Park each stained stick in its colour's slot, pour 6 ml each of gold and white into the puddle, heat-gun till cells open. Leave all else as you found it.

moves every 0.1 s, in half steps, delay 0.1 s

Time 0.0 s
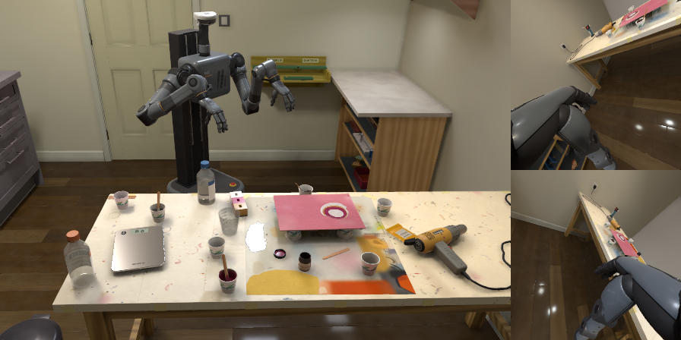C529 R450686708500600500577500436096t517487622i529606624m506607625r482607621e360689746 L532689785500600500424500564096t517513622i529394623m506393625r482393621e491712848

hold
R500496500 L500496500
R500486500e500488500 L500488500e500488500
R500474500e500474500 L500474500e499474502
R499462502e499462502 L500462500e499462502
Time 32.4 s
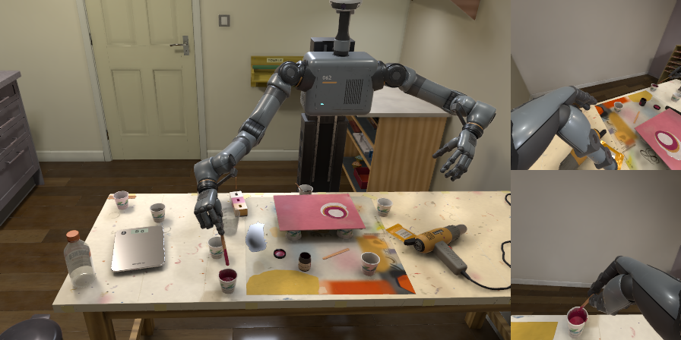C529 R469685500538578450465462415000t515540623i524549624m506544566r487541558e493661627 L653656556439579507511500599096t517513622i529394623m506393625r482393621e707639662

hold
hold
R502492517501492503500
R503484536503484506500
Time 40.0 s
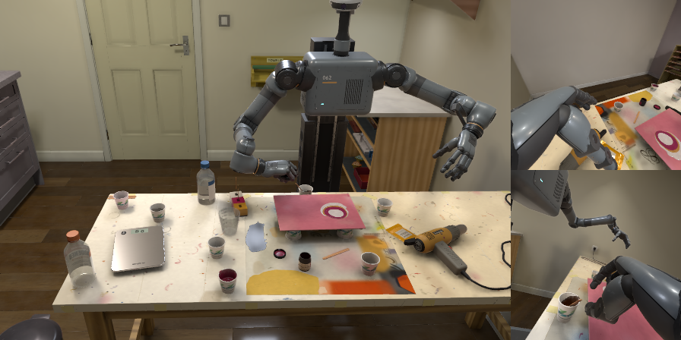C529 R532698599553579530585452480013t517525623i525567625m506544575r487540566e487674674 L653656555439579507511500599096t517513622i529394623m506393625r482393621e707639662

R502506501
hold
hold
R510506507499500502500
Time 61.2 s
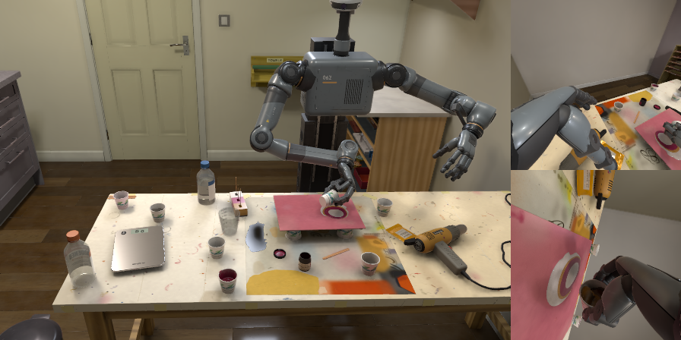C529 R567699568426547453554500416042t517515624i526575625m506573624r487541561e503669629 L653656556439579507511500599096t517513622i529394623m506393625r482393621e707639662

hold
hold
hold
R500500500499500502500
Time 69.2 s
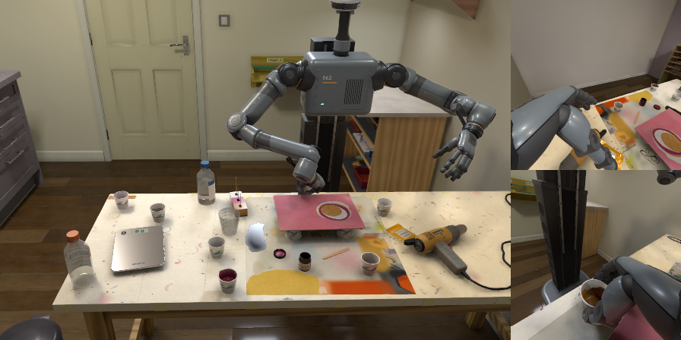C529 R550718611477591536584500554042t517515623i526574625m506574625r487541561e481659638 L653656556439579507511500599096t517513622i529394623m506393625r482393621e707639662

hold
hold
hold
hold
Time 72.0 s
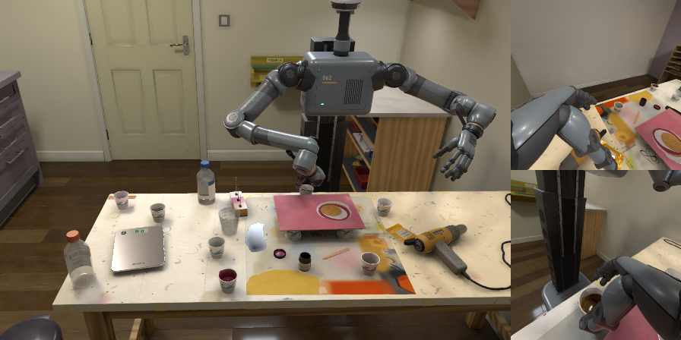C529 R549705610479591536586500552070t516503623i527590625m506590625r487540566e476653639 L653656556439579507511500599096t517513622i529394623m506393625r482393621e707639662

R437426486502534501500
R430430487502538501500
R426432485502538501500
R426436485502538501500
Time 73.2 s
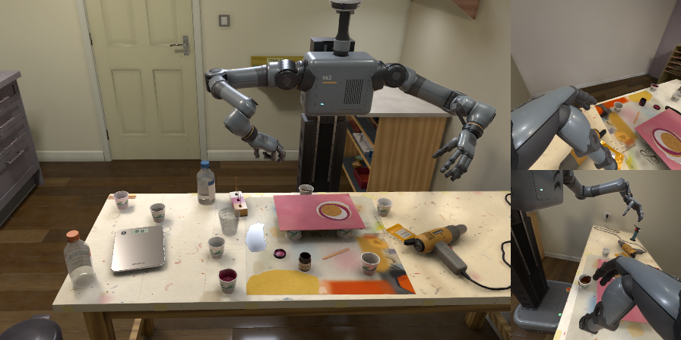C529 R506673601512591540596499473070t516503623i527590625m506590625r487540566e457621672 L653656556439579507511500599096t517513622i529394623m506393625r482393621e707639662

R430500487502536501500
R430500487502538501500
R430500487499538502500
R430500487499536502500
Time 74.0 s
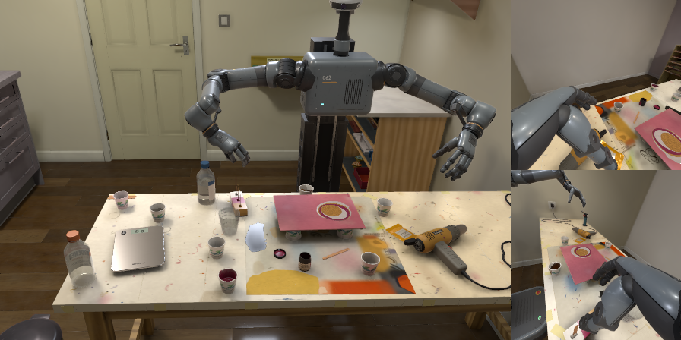C529 R476673595531590529567500426070t516503623i527590625m506590625r487540566e458625685 L653656556439579507511500599096t517513622i529394623m506393625r482393621e707639662

R429500489499536502500
R432500488499536502500
R432500488500536500500
R432502488500538500500e501498507
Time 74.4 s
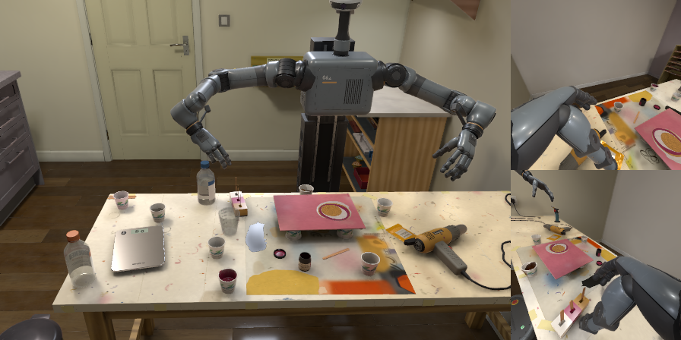C529 R461673592538591518544500410070t516503623i527590625m506590625r487540566e459626688 L653656556439579507511500599096t517513622i529394623m506393625r482393621e707639662

R432500488501538503500e499490506
R431500489501538503500e500496504
R432500488500538500500e501498503
R433500489500536500500e501496503
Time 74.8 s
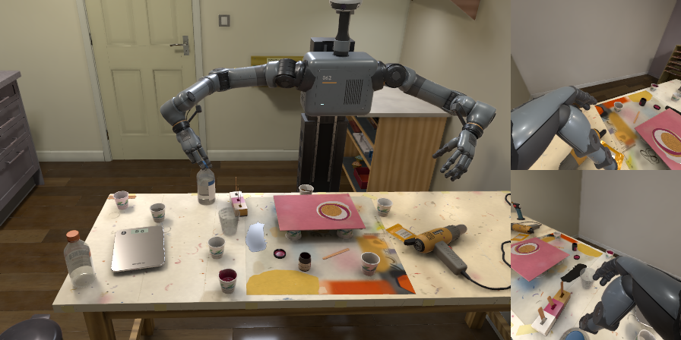C529 R446673589542591507517500401070t516503623i527590625m506590625r487540566e459625688 L653656556439579506511500599096t517513622i529394623m506393625r482393621e707639662

R433500489499536502500e498494499
R432500488499538502500e498494499
R432500488500538500500e499492497
R433502489500538500500e496490491
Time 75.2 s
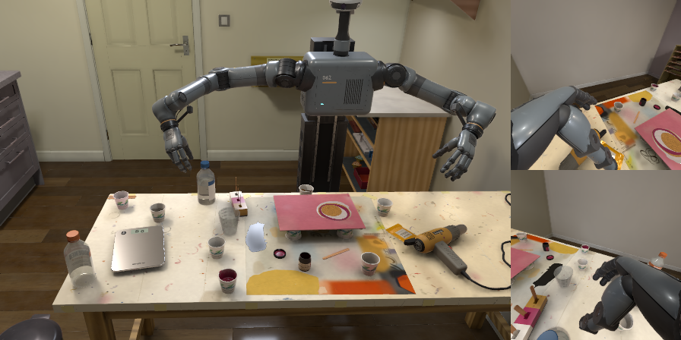C529 R431673586542591495489500401070t516503623i527590625m506590625r487540566e459624688 L653656556439579507511500599096t517513622i529394623m506393625r482393621e707639662

R433502489501536503500
R432504490501538503500
R433518489500538500500
R436540488500536500500
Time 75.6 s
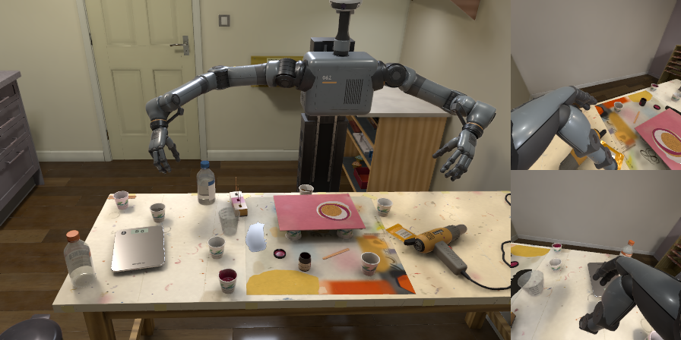C529 R416673583539591484462500408070t516503623i527590625m506590625r487540566e458622685 L653656556439579507511500599096t517513622i529394623m506393625r482393621e707639662

R445562488499532502500
R455584491499526502500e499524472
R464594492499520502500
R468592492501518503500
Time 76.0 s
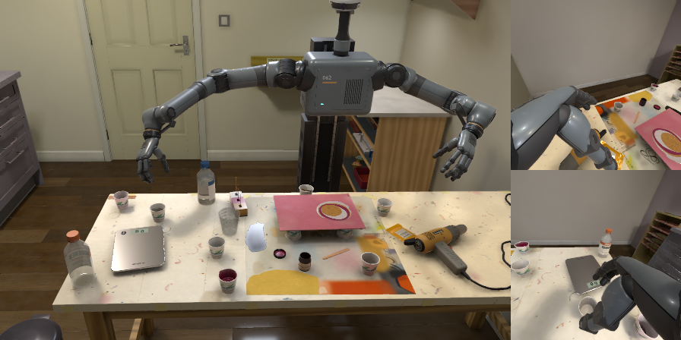C529 R405688581535590476443500418070t516503623i527590625m506590625r487540566e458627679 L653656556439579506511500599096t517513622i529394623m506393625r482393621e707639662

R478578495502514501500
R490558497
R500536500499502502500
hold
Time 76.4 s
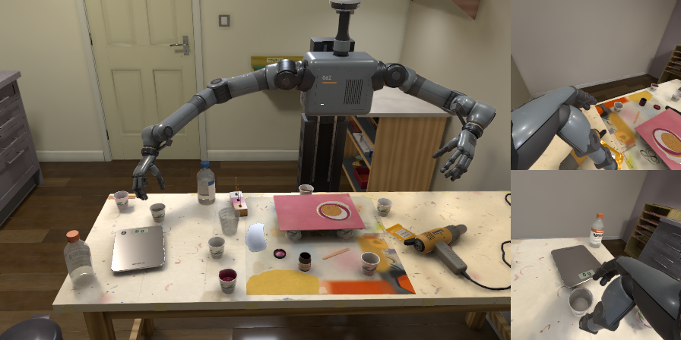C529 R400703580533591473436501423070t516503623i527590625m506590625r487540566e459635674 L653656555439579507511500599096t517513622i529394623m506393625r482393621e707639662

hold
hold
R502502496
R504510489
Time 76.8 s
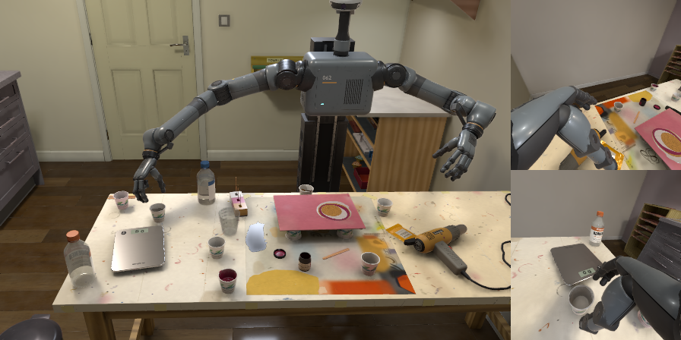C529 R401704580532591473436500423070t516503623i527590625m506590625r487540566e459635674 L653656556439579507511500599096t517513622i529394623m506393625r482393621e707639662

R508518481
R512528474
R512534474
R511538481
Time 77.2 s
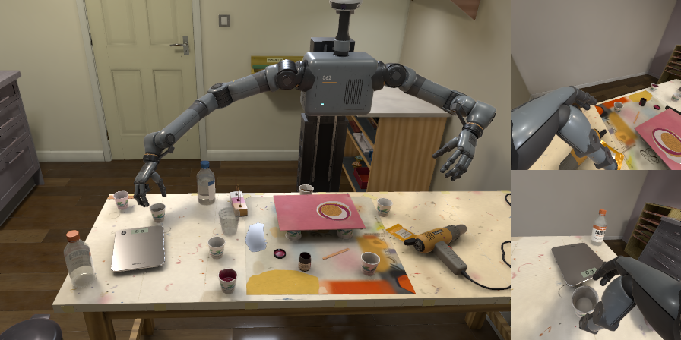C529 R402708576532591473436500423070t516503623i527590625m506590625r487540566e461639669 L653656556439579506511500599096t517513622i529394623m506393625r482393621e707639662

R507538490
R506532494
R504526497
R501514498
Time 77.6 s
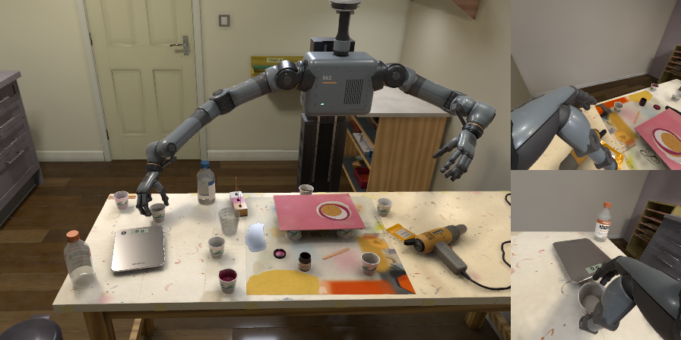C529 R404716573532591473436500423070t516503623i527590625m506590625r487540566e463644665 L653656556439579507511500599096t517513622i529394623m506393625r482393621e707639662

hold
R500500500
hold
Rt500504500i500497500m500497500
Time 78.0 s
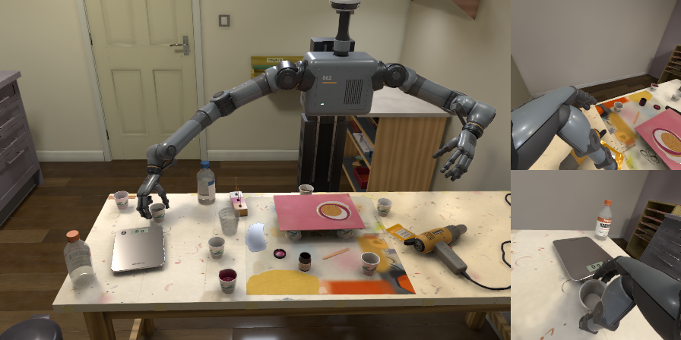C529 R404717573532591473436500423070t516503623i527590625m506590625r487540566e463644665 L653656556439579507511500599096t517513622i529394623m506393625r482393621e707639662

Rt500506500i499495500m500495500
Ri499495500m500495500
Rt500505500i500495500m500495500
Rt500505500i500495500m500495500
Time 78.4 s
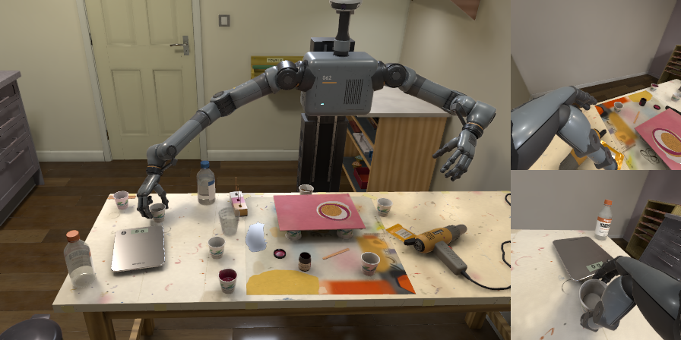C529 R404717573532591473436500423060t516508623i527585625m506585625r487540566e463644665 L653656556439579507511500599096t517513622i529394623m506393625r482393621e707639662

Rt500505500i500495500m500495500
Rt500504500i500495500m500495500
Rt500504500i500495500m500495500
Rt500504500i500495500m500495500
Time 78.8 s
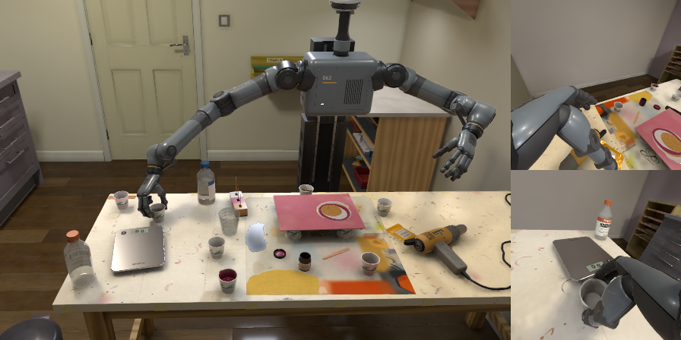C529 R404717573532591473436500423048t516514623i526578625m506578625r487540566e463644665 L653656556439579507511500599096t517513622i529394623m506393625r482393621e707639662

Rt500499500i500499500m500498500
Rt501504500i500499500m500499499
Rr500500498
R500498500t500506500m500498500r500500497
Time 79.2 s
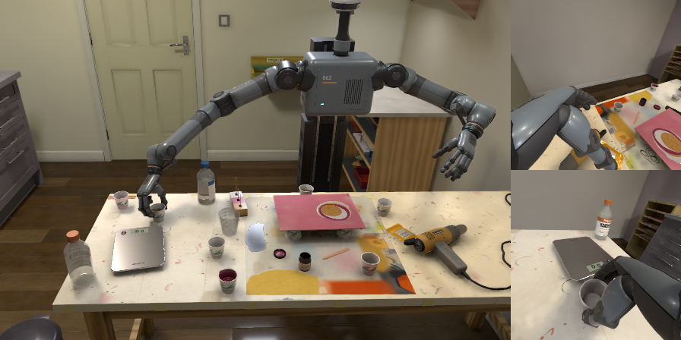C529 R404717573532591473436500423046t517514624i526577625m506577625r487540566e463644665 L653656556439579507511500599096t517513622i529394623m506393625r482393621e707639662

R500484500t500504500i500498500r500500497
R500468500m500497500r500500498e488476514
R500454500r500501498e485466519
R501448503
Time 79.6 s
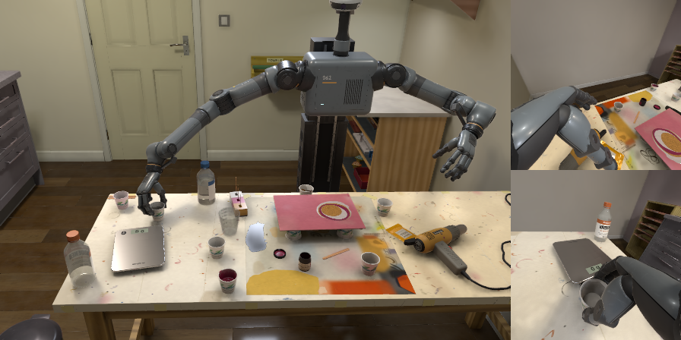C529 R404713573532591473436500423045t517515624i526576625m506576625r487540563e461640667 L653656555439579507511500599096t517513622i529394623m506393625r482393621e707639662

R501452503
R500464500
R500480500
Rt500505499i500497499m500497499
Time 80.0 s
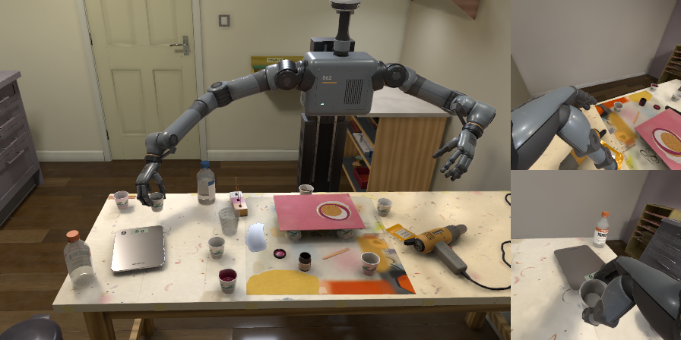C529 R404703573532591473436500423045t517515624i526576625m506576625r487541562e459635671 L653656556439579507511500599096t517513622i529394623m506393625r482393621e707639662

R500500500
hold
R503498499
R516490500500496500500
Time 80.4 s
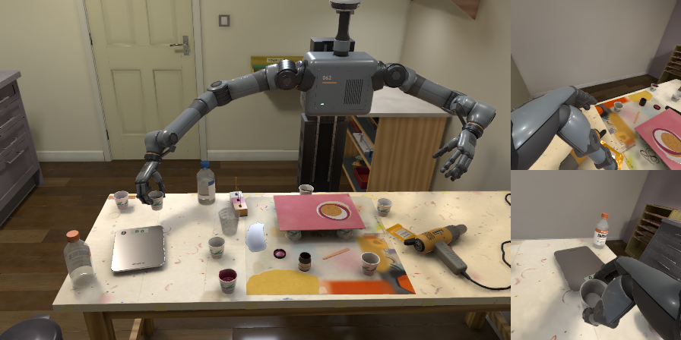C529 R404703573532591473436500423043t517516623i526575624m506575625r487541562e459635671 L653656556439579507511500599096t517513622i529394623m506393625r482393621e707639662

R532480499501492503500
R553470499502488505500
R574464497501486507500
R591464497501482507500e494440540
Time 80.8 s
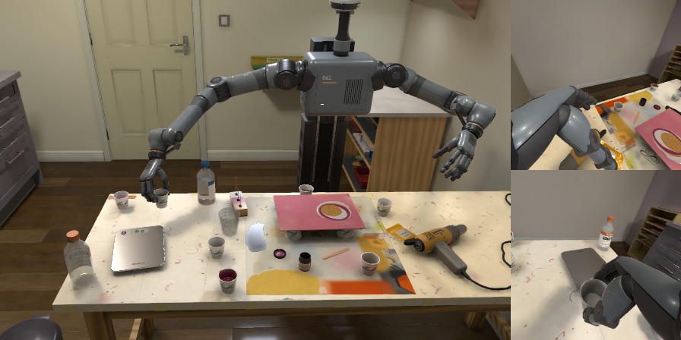C529 R413699573531592476442499419043t517516623i526575624m506575624r487541562e458627678 L653656556439579507511500599096t517513622i529394623m506393625r482393621e707639662

R599468495501478507500e495442527
R601474494501478507500
R606476494501478507500
R606476494501478507500
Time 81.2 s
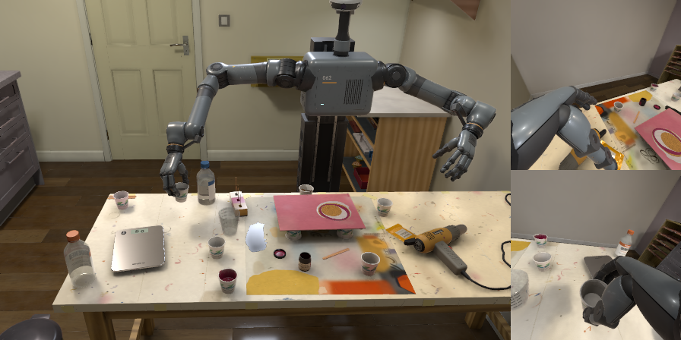C529 R434692572529594481455496411043t517516623i526575624m506575624r487541562e457616683 L653656556439579507511500599096t517513622i529394623m506393625r482393621e707640662

R604476493501478507500
R606480494501476507500
R607484492500476509500
R609488493500476509500e499500497
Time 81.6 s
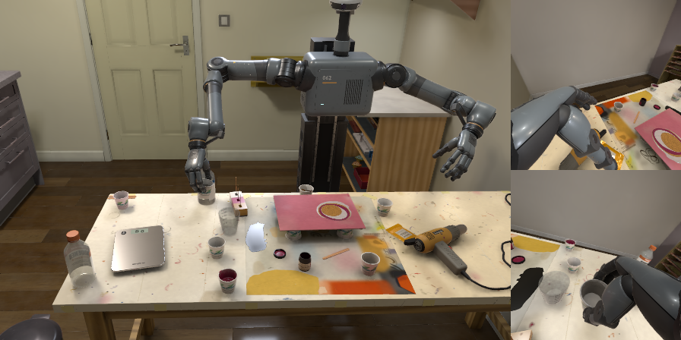C529 R457688571525596486471494404043t517516623i526575624m506575624r487541562e458614686 L653656556439579507511500599096t517513622i529394623m506393625r482393621e707639662

R609492493501478507500e498498487
R609494493502478508500
R609498493502476508500
R609498493500476509500
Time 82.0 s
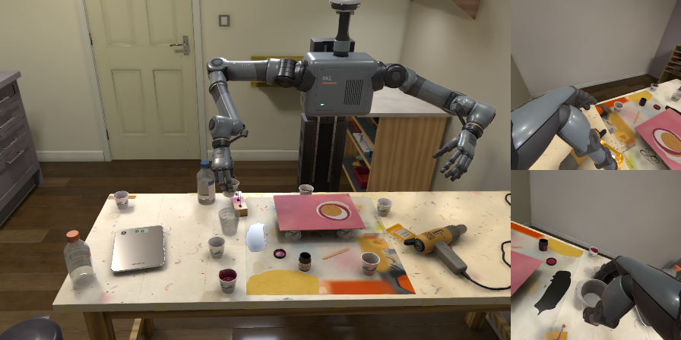C529 R480686569520598491488493401043t517516623i526575624m506575624r487541562e457614682 L653656556439579507511500599096t517513622i529394623m506393625r482393621e707640662

R608500495500476509500
R608500495501476507500
R609500493501476507500
R607502492501478507500
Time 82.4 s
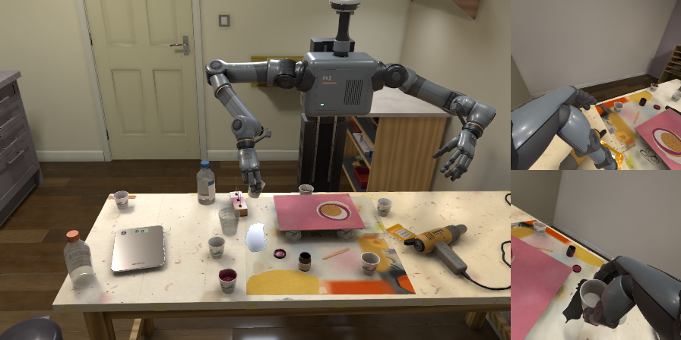C529 R504687568515599495506494400043t517516623i526575624m506575624r487541562e456615671 L653656556439579506511500599096t517513622i529394623m506393625r482393621e707640662

R609504493501478507500
R608506495501478507500
R608508495501476507500
R608512495501476510500
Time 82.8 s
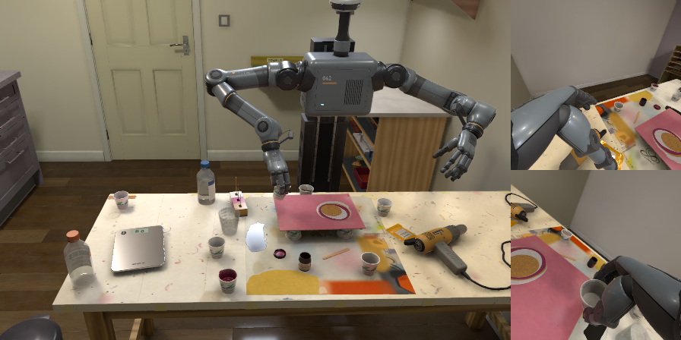C529 R526688567509600497522495403043t517516623i526575624m506575624r487541562e459628659 L653656556439579507511500599096t517513622i529394623m506393625r482393621e707640662

R608516495501478510500
R606520494501478507500
R600522495500478509500
R588520498496480516500
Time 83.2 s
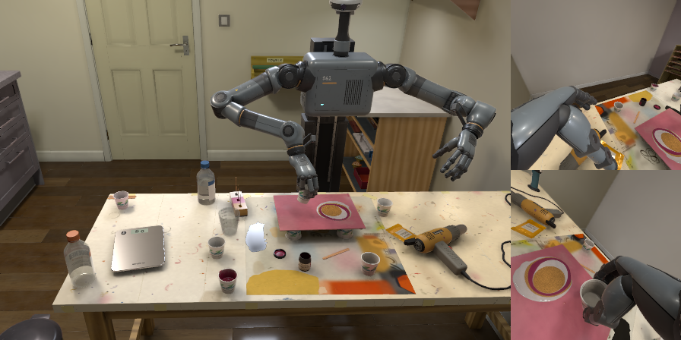C529 R549692566502600499539498408043t517516623i526575624m506575624r487541562e468645643 L653656555439579507511500599096t517513622i529394623m506393625r482393621e707640662

R576518498490484522500
R549514502487492527500
R527510505484496530500
R511508504483498532500
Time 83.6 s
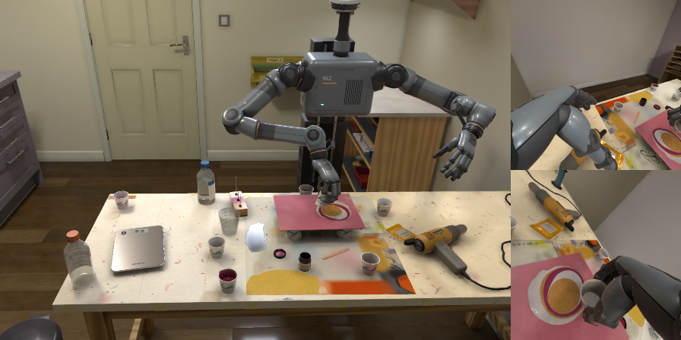C529 R562696566485598492547500412043t517516623i526575624m506575624r487541562e479653633 L653656555439579507511500599096t517513622i529394623m506393625r482393621e707640662

R507508504482500533500e531510472
R509508505482500533500
R509510505482500533500
R511510506482500533500
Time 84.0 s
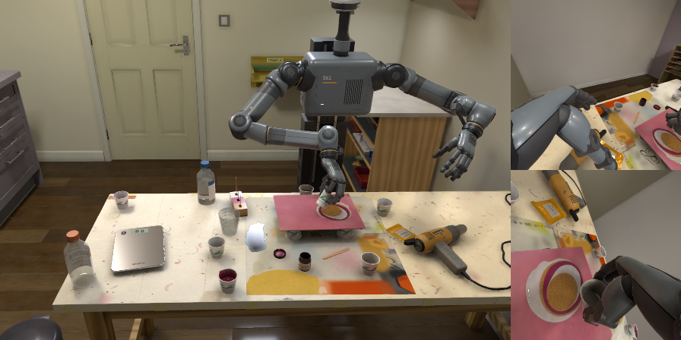C529 R563697566461590479547500412043t517516623i526575624m506575624r487541562e486656627 L653656556439579507511500599096t517513622i529394623m506393625r482393621e707639662

R511510506482500533500
R511510506482500533500
R511512506483500532500
R511508506483500532500
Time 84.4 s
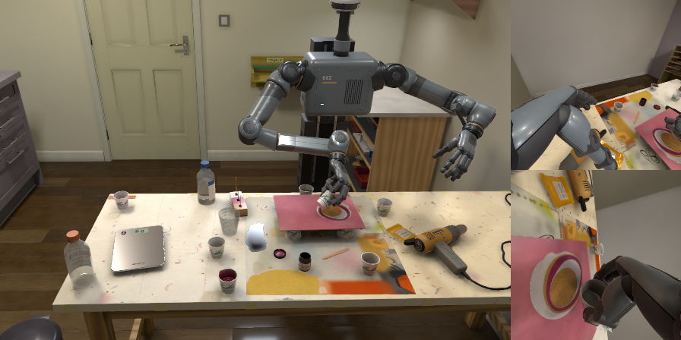C529 R565699567441574468547500412043t517516623i526575624m506575624r487541562e495659623 L653656556439579507511500599096t517513622i529394623m506393625r482393621e707639662

R511504506482498533500
R509502505484500530500e539502478
R509502505486500526500
R505500503493500517500
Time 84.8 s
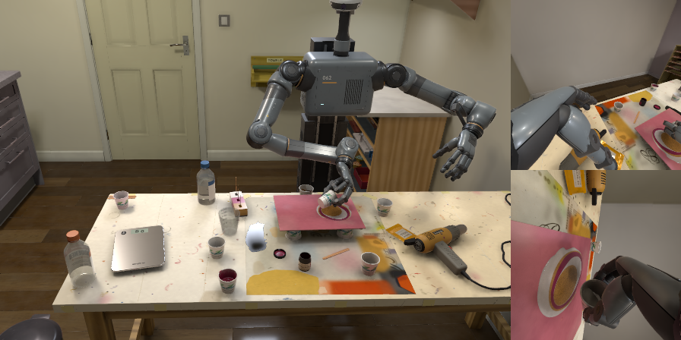C529 R566699568426554460547499412042t517516623i526575624m506575624r487541562e503660618 L653656556439579507511500599096t517513622i529394623m506393625r482393621e707639662

hold
R497500501500500500500
hold
R500500500
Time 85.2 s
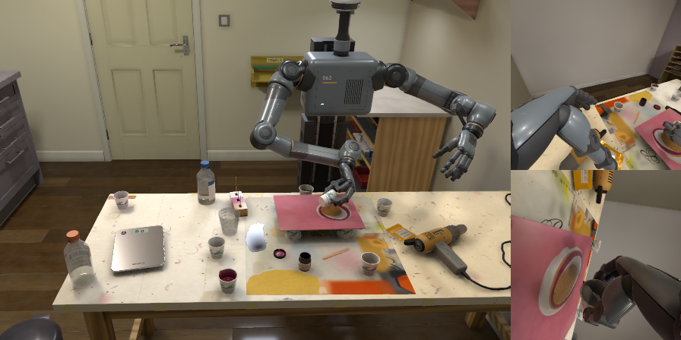C529 R566699568423549459548500412042t517516623i526575624m506575624r487541562e504660618 L653656556439579507511500599096t517513622i529394623m506393625r482393621e707639662

hold
hold
R500500500499500502500
R499500502498500504500
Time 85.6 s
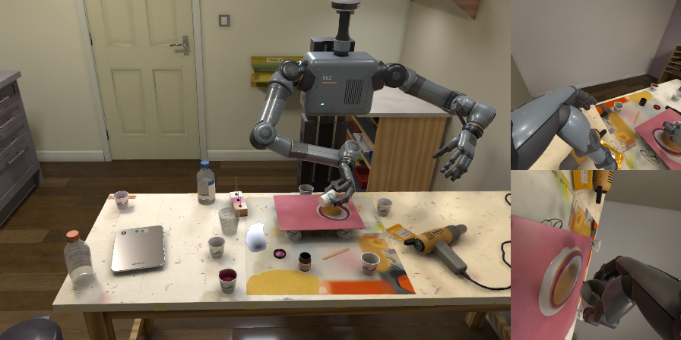C529 R567699568423549459548500412042t517516623i526575624m506575624r487541562e504660618 L653656556439579507511500599096t517513622i529394623m506393625r482393621e707639662

hold
hold
hold
hold
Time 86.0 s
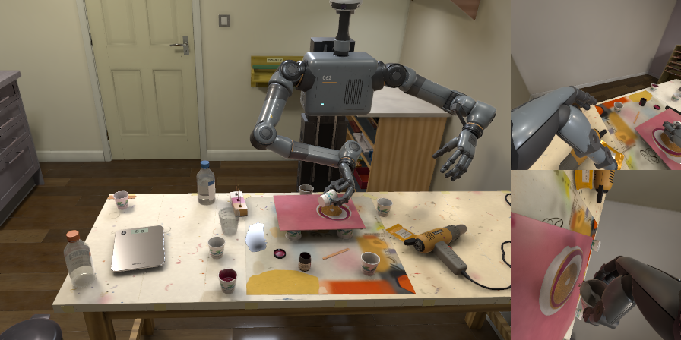C529 R566699568423548458548500412042t517516623i526575624m506575624r487541562e505660618 L653656556439579507511500599096t517513622i529394623m506393625r482393621e707639662

R502500501499500502500
hold
R500500500499500502500
hold
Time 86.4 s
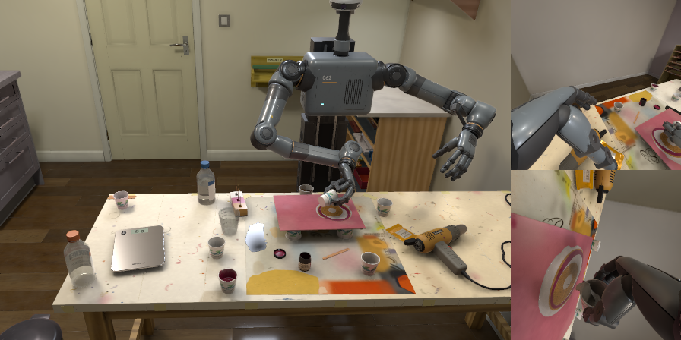C529 R567699568422547458548500412042t517516623i526575624m506575624r487541562e505660618 L653656556439579507511500599096t517513622i529394623m506393625r482393621e707639662

hold
hold
hold
hold
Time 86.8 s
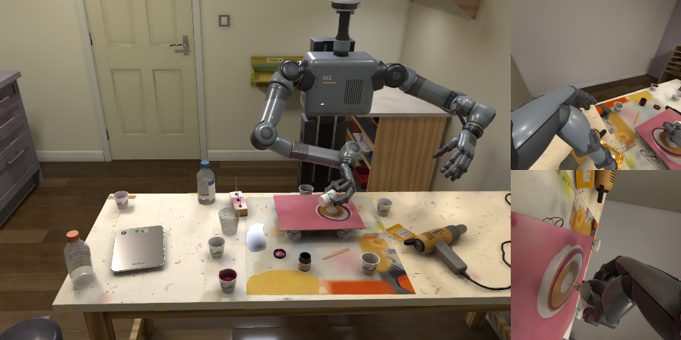C529 R566699568422546458548500412042t517516623i526575624m506575624r487541562e505660618 L653656556439579507511500599096t517513622i529394623m506393625r482393621e707639662

hold
hold
hold
hold
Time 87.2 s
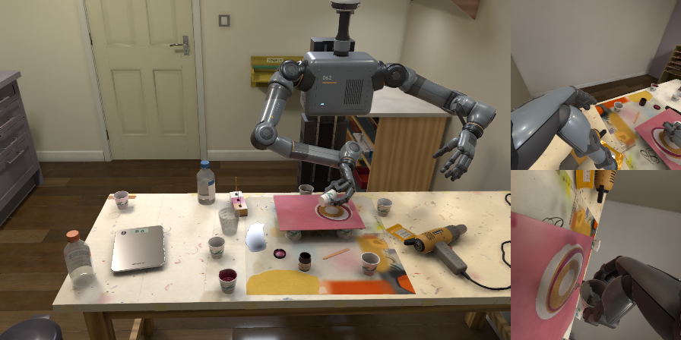C529 R566699568422546458548500412042t517516623i526575624m506575624r487541562e505660618 L653656556439579507511500599096t517513622i529394623m506393625r482393621e707639662

hold
hold
hold
hold
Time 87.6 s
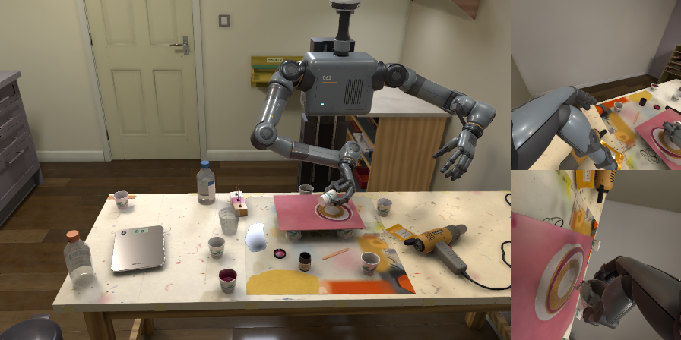C529 R566699568422546458548500412042t517516623i526575624m506575624r487541562e505660618 L653656556439579507511500599096t517513622i529394623m506393625r482393621e707639662

hold
R502498501499500502500
R500498500500500500500
R498498499505500491500
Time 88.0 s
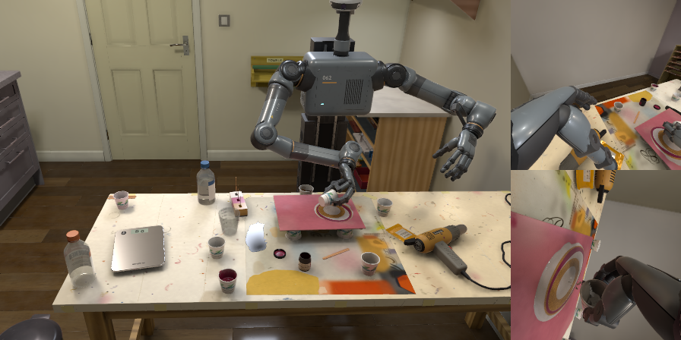C529 R567699568422546458548500412042t517516623i526575624m506575624r487541562e505660618 L653656556439579507511500599096t517513622i529394623m506393625r482393621e707639662

R495500497510500482500
R491498495514500474500
R489498496517500468500
R487496495518500467500
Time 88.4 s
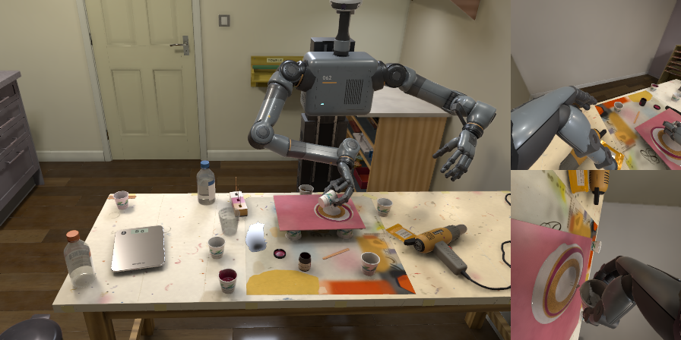C529 R566699567430560462548500412042t517516623i526575624m506575624r487541562e499660621 L653656556439579507511500599096t517513622i529394623m506393625r482393621e707639662

R488492493518500467500e455486519
R489490494518500467500e456482517
R489488494518500467500
R489490494519502465500
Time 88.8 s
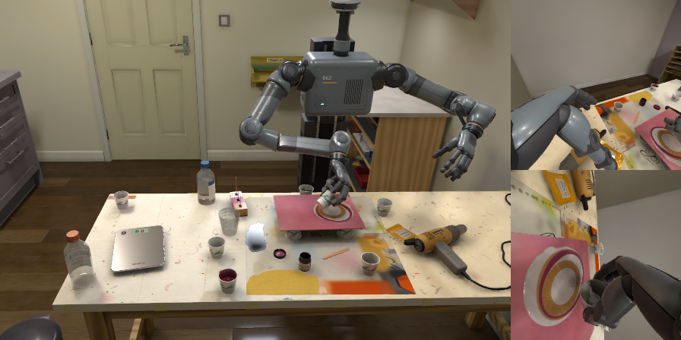C529 R564698567448580472548500412042t517516623i526575624m506575624r487541562e489657625 L653656556439579507511500599096t517513622i529394623m506393625r482393621e707639662

R491490495517502464500
R491492495516500466500
R490492497518500467500
R491494495518500467500
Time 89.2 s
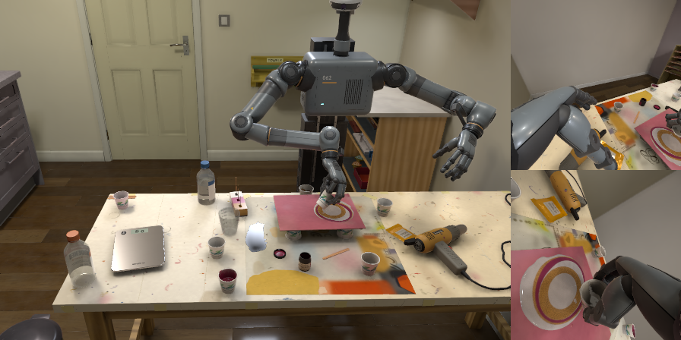C529 R563697566470594484547500412042t517516623i526575624m506575624r487541562e481654631 L653656556439579507511500599096t517513622i529394623m506393625r482393621e707639662

R491496495518500467500
R493496496518500467500
R490498497518500467500
R481498497516504466500
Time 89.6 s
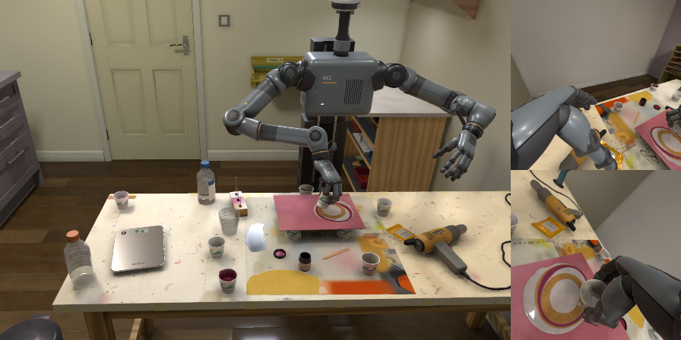C529 R562696566495600497548500412042t517516623i526575624m506575624r487541562e475651637 L653656556439579507511500599096t517513622i529394623m506393625r482393621e707639662

R467494498515508467500e462468536
R437488502511512476500
R410482506504518484500
R396480507501524489500
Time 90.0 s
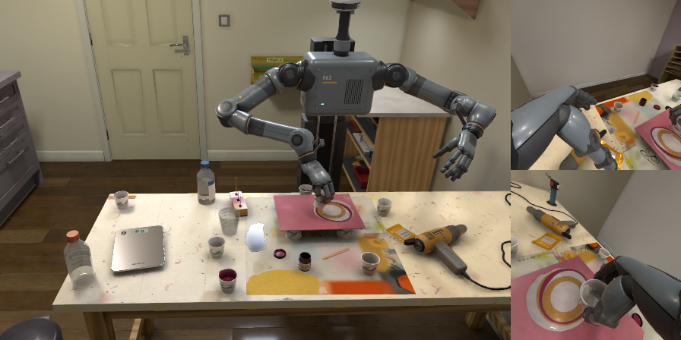C529 R553694566515599506541499409042t517516623i526575624m506575624r487541562e465641647 L653656555439579507511500599096t517513622i529394623m506393625r482393621e707639662

R392478505501526494500
R388480505500526496500
R390480506498524495500
R390484506500524496500
